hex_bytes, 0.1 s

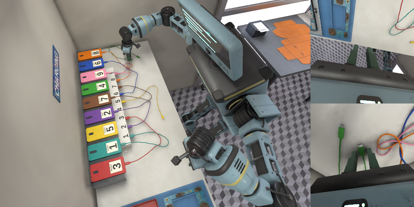R -195 984 1016, 0 100 -2, -12 -2 -99, 27. L 143 765 201, -1 100 -2, -27 2 96, 23. Base. Camera 1857, 0 85 53, 100 0 0

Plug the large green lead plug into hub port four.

8017FD831800800800C09800800800800800800C9E800800800
